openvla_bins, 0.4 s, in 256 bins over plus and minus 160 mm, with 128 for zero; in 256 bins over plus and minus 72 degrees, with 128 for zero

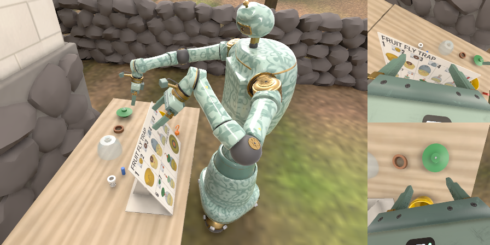R -296 -137 1271, -26 78 57, -13 -61 78, 84. L -107 -23 822, -71 60 38, -12 -62 77, 110. Base. Camera 1631, 5 -79 -62

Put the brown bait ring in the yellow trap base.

128 128 128 128 128 128 195 128 128 128 128 128 128 255 161 158 131
